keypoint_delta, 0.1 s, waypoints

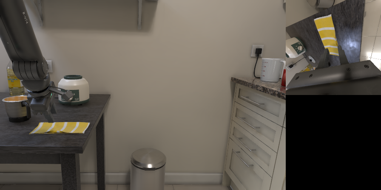R -323 247 679, -4 83 55, 8 55 -83, 30. Camera 1097, 1 23 97, 100 -3 0

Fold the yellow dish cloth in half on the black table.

R499443513497509512506532414
